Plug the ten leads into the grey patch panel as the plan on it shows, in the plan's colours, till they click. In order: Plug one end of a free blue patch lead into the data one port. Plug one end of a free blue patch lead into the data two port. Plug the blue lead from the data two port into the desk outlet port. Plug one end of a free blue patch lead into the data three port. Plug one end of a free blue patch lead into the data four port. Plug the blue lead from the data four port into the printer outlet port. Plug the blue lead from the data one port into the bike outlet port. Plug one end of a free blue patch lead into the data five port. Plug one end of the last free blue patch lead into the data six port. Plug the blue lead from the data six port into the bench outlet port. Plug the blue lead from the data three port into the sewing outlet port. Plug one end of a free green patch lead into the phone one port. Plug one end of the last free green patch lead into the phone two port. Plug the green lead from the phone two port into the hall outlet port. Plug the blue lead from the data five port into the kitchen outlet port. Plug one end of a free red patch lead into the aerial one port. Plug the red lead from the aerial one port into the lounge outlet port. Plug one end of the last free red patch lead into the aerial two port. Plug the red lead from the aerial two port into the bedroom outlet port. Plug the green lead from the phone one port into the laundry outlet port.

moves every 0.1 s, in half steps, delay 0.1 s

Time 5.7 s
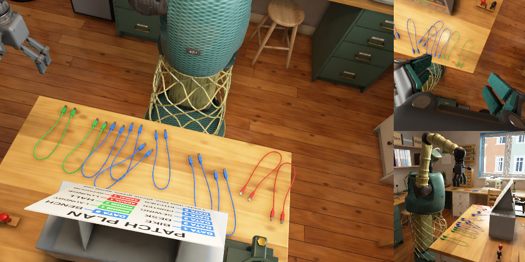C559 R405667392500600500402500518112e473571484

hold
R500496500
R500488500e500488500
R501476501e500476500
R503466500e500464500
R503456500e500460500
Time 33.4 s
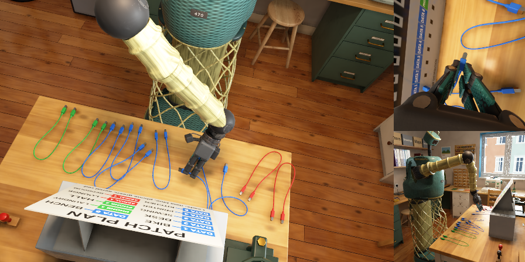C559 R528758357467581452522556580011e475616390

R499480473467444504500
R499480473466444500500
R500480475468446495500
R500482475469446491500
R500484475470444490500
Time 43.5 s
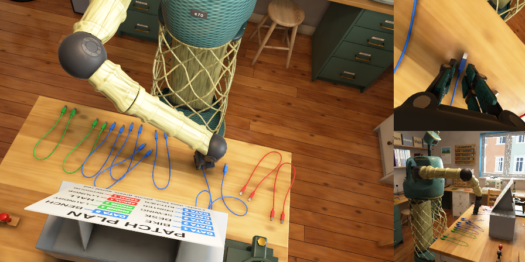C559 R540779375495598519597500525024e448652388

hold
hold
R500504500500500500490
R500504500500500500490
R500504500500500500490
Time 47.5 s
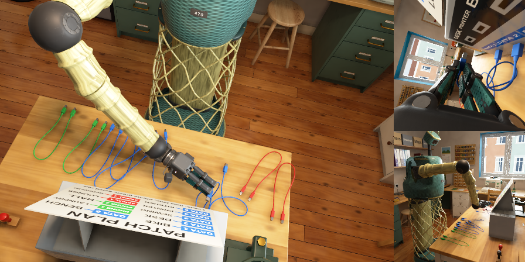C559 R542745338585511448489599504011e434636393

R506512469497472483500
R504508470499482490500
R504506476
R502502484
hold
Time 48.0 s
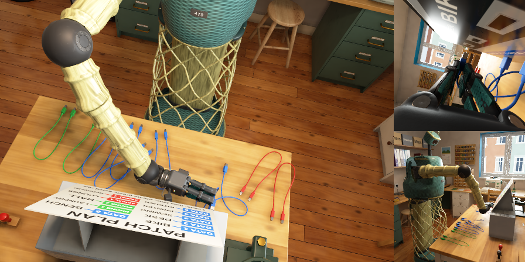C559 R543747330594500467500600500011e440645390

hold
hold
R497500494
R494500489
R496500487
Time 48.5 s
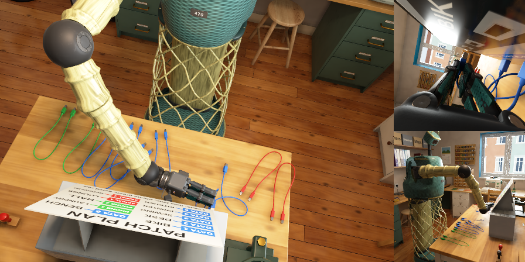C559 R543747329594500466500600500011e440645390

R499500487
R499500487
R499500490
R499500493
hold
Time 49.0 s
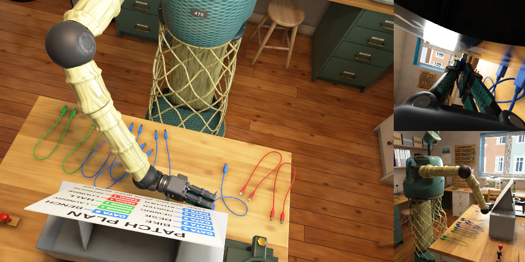C559 R542747326594500467500600500011e441645390

hold
hold
R499500490
R497500483
R497500483
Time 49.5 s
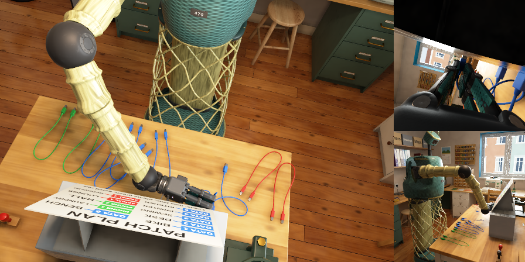C559 R542747324594500467500600500011e442646390

R497500480
hold
hold
R499498496
R500498503
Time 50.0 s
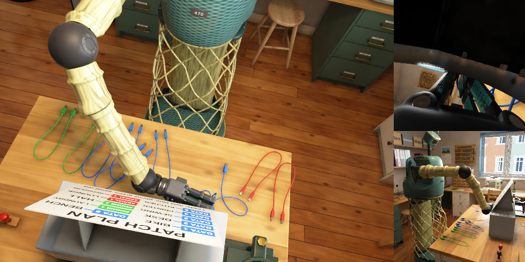C559 R542747324595500467499600500011e442646390

hold
R500500503
hold
hold
R500500503500500500519
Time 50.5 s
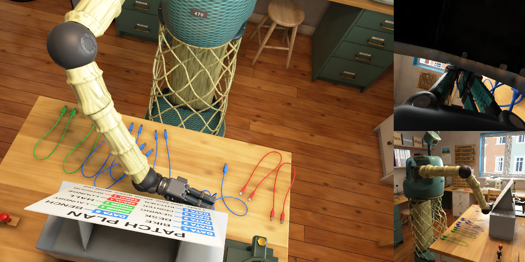C559 R542747324594500466499600500011e442646390

hold
hold
hold
R494498503
R482498510
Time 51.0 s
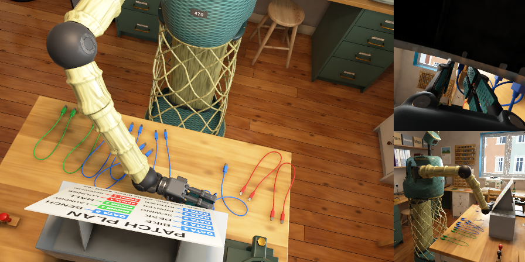C559 R542747324594500466499600500030e442646390

R467498518501510504500e463488511
R453494524503526511500
R450480526504538518500
R460462525507542521500
R474456522510542521500e459426527
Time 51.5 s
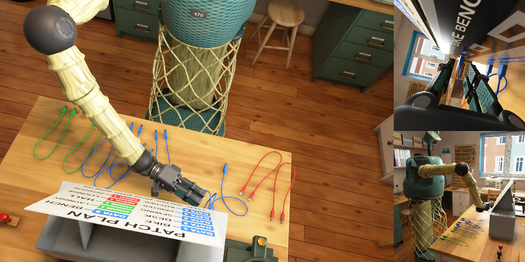C559 R531745329584510447490599504030e430639394

R483458525513542521500e483426520
R484464530514542520500
R483472537515544519500
R480484542515546519500
R476492544518548519500
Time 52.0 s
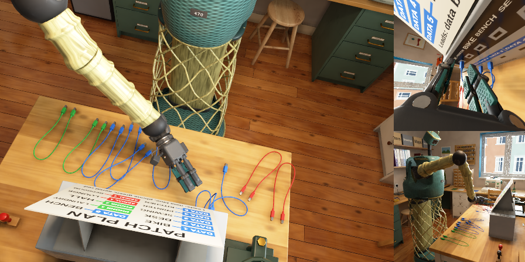C559 R525735338554531422478595523030e429618398

R473498546521552519500
R470500549524556516500
R471500551525558514500
R471502551528558512500e582452503
R470504552530560507500e569460505
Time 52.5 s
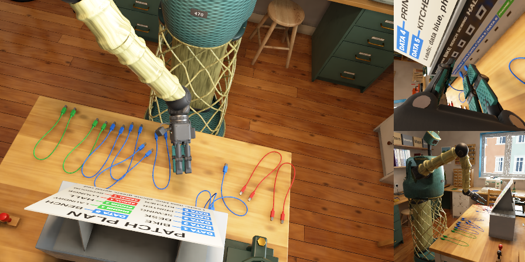C559 R517735352508554416483583553030e449601398

R473502552530560504514e549472505
R473504552531560503500e528482503
R473506552531560500500
R474508551528558495500
R474512551528558492500
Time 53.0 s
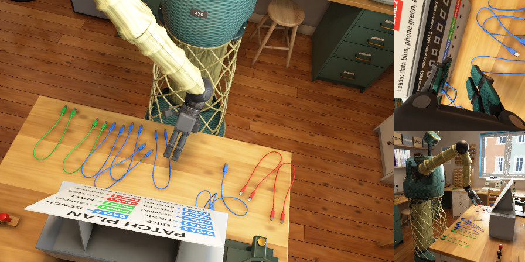C559 R509736367468575442517565574044e458595399

R474518551528560489500
R474524548526560486500
R476530546524558485500
R477534545523558480500
R478538546520560478500
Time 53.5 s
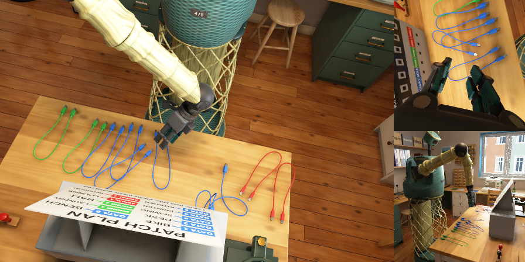C559 R503742381458589484563541566044e447601399

R477544545517560475500
R480550542514558475500
R481554541513556473500
R483558539510556473500
R483558537506552475500
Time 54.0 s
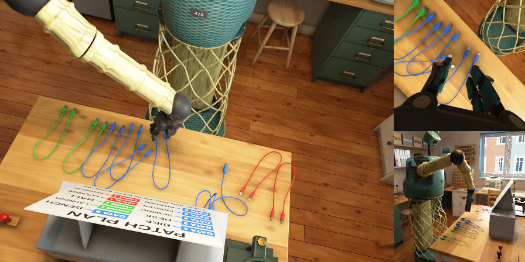C559 R498755393481597514595515527044e423616401

R487556527503542477500e422564529
R493548515500530483500e443554522
R497536506500516492500
R500522500500506497500
hold
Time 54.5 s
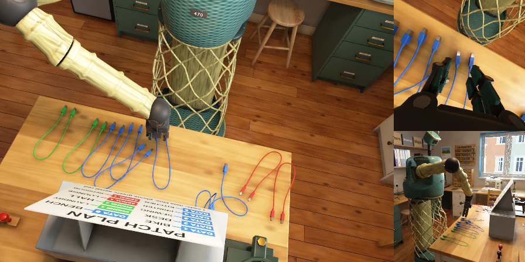C559 R495767398500598519600500499044e407631407

R500502500
R500500500
hold
R499508501500494500480
R493526504500478500500
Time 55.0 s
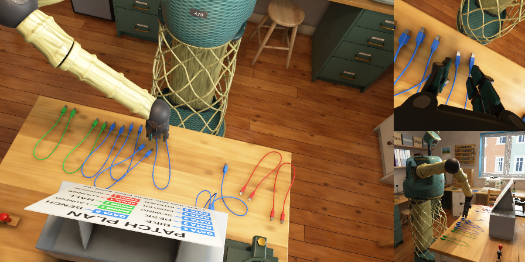C559 R495769398500598519600500500044e407632407

R491542506500472500500
R494546503500482500500
R499540501
R500528500
R501516501
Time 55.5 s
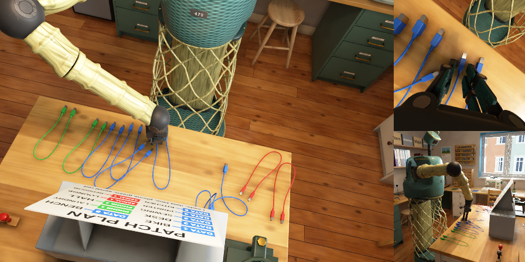C559 R494778399498598519599500514024e409638404

R500508500
R500504500
hold
R500504500500500500500
hold
hold
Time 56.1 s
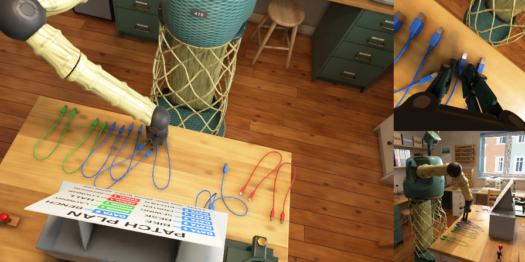C559 R494779399498598519599500514024e410639404

R500504500500500500490
R500504500500500500490
R500504500501500499490
R500502500501500499493
R500502500500500500493
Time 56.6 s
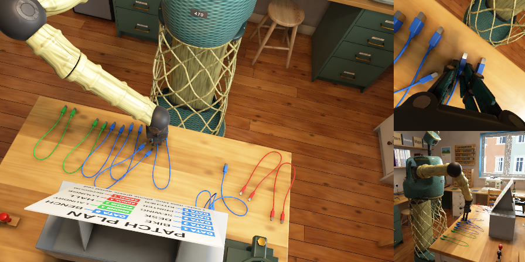C559 R494780399498598518599500514015e410639404

R501502501501500501494
R503498500501500501494
R503486500500500500494
R501468496499494501500
R499452487499484507500
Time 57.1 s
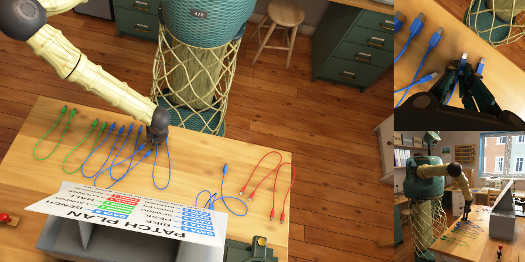C559 R494778399497598519599500514011e410637404

R502448476497472517500
R505452462493458524500
R506458455488448528500
R505462453487444530500
R503468455484444527500e589452477
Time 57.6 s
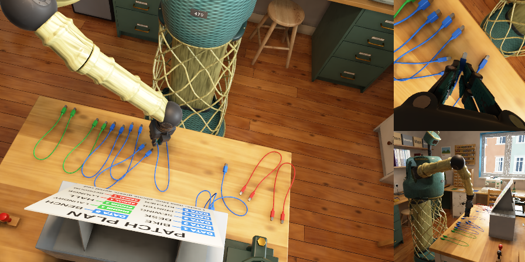C559 R494766392478597510589516542011e423624399

R503470455480444525500e579456484
R505472456477444522500e578456488
R507474456476444521500e574458492
R507474456473444518500
R509478458472444514500
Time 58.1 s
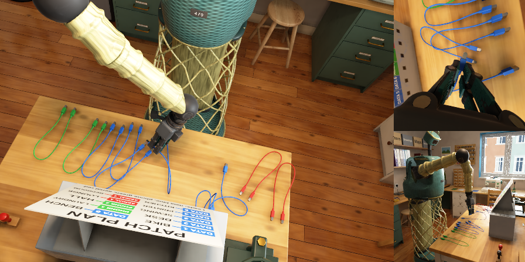C559 R495758380460589476552543574011e444612395

R509478458469444511500
R510480459469444508500
R512480458469444505500
R513480459467444501500
R513484459467444498500
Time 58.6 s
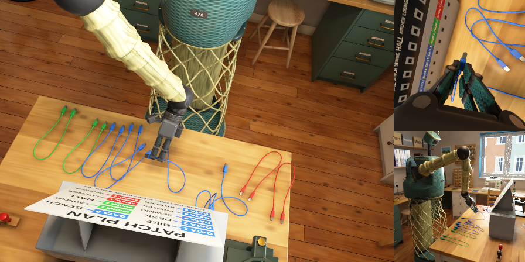C559 R498752367478571433503569572011e451606396

R513486459469444494500
R517488458469444491500
R519488459469444488500
R522490459472442486500
R522494462475444483500
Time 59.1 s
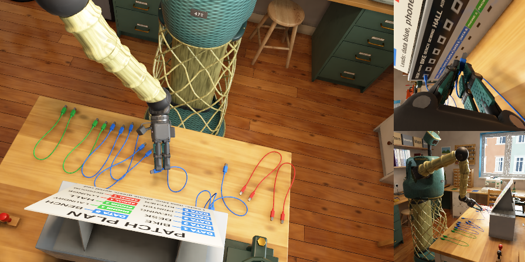C559 R503748355521549415477587544011e437612397

R523496463476444481500e424546514
R527496465478444477500e442546509
R531498469480446477500e487538496
R540500475482446476500e507540487
R547502479486446474500e507552485
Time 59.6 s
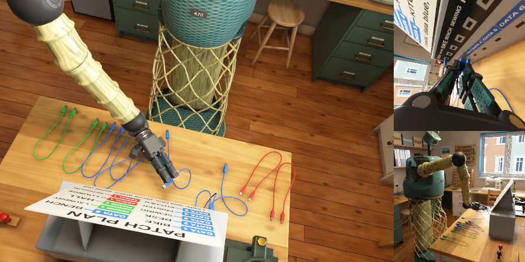C559 R509747346564526428479596516011e427621398

R541506476489450474500e511558483
R530508471492456477500e523562480
R519512465495464480500
R510510462497472486500
R506508469499486493500
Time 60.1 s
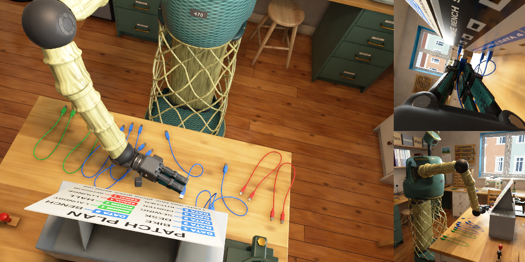C559 R518748339592503460497600501011e432635394

R503506477
R500502489
hold
hold
R501504501
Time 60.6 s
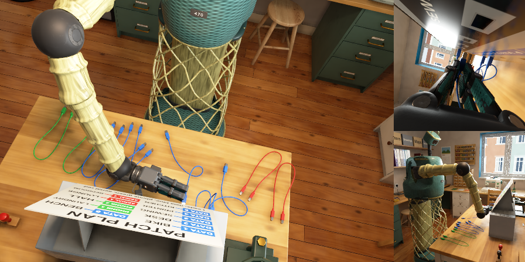C559 R519750334594500466500600500011e435640392

R503522506
R501544510
R501566507
R500576500
R501568496
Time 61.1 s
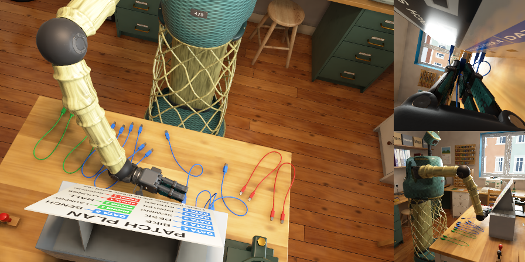C559 R519758335594500466500600500011e436647391

R499550493e507552499
R497526491e499530501
R499508490
R499500490
R499500490
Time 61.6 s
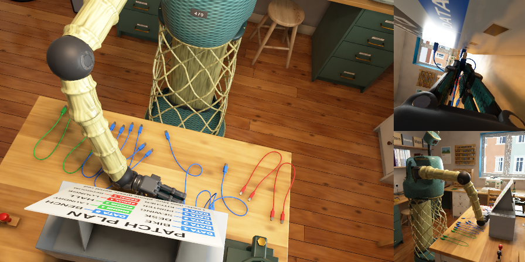C559 R519770333594500466500600500011e438659391

R499500490
R500500489
R499500487
R499500490
R499498493
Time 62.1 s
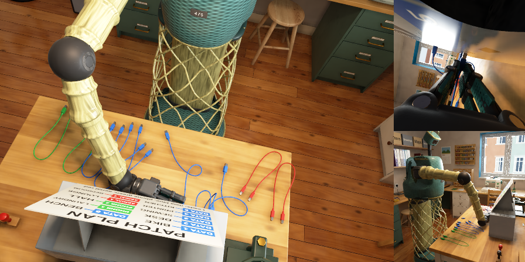C559 R519770330594500466500600500011e439659391

hold
hold
hold
R500500492
R497500486
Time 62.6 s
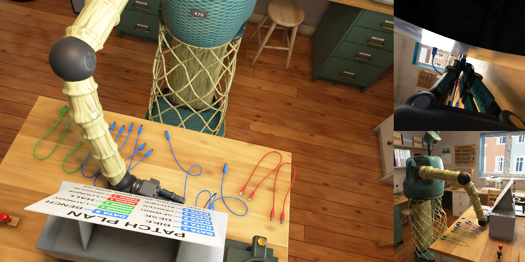C559 R518770329594500466500600501011e439659391

R497500483
R497500480
R499500484
R499498487
R500498494
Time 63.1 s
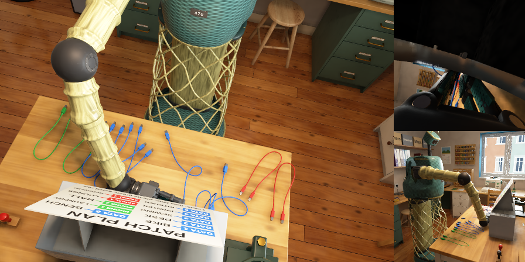C559 R518770327594500467500600500011e440661391

R501498501
R500500503
hold
hold
R500498503500500500519
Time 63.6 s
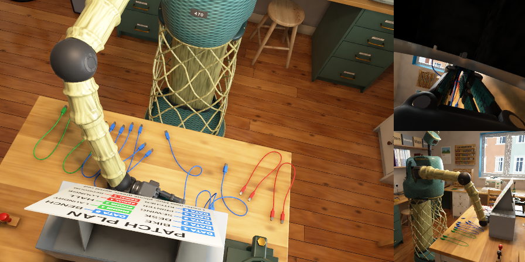C559 R518770327594500466500600500011e440660390

hold
hold
hold
R494500503
R483500508
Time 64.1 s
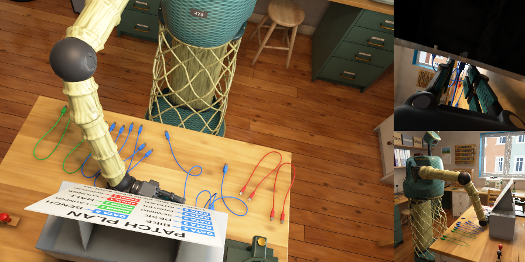C559 R518770328594500466500600500030e440660391

R469498517493498507500
R456496527481496521500
R453486529473494532500
R463468525467490538500e490410504
R476454524464486541500e500394506
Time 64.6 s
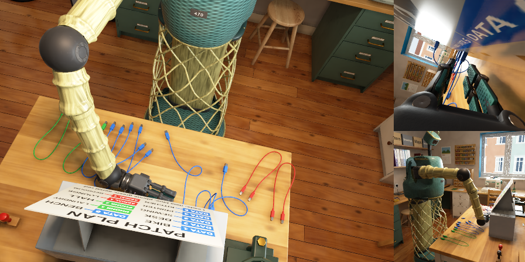C559 R508768334594511468483597485030e436651391

R483446522464484544500
R487448527463480545500
R484454532461476546500
R480462539461472546500
R477468542464470544500
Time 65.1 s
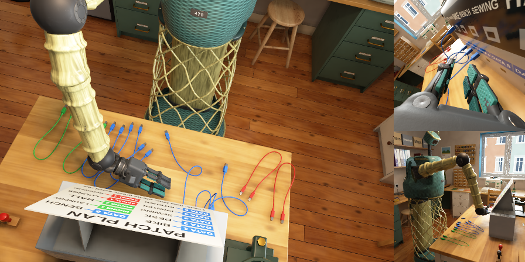C559 R503755341588539475453572449030e440622394

R476476544466466542500e538416519
R476482546466464542500e541424519
R474486548467462541514
R474490548470458541500
R474494548471456539500
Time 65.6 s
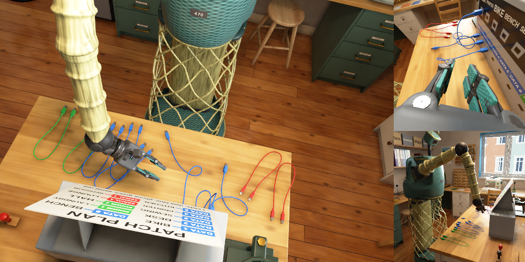C559 R496750354575564484455532417034e450600399

R474498548474454537500
R473502549477452537500
R471506551478450535500e556466512
R471510551481448535500e555474510
R471516551484446532500
